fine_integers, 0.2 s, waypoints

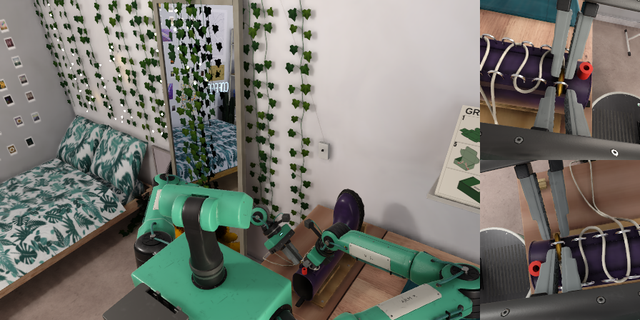R 500 10 910, 1 51 -86, 100 -1 0, 6. L 499 53 902, 0 -76 -65, -100 0 -1, 13. Base. Camera -308 -469 1903, 63 58 -51, 63 -77 -10
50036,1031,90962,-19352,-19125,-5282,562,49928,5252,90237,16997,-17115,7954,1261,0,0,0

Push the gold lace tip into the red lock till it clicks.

50088,1433,90862,-19188,-18965,-5533,0,49915,5069,90181,17221,-17364,7727,1261,8,11,0
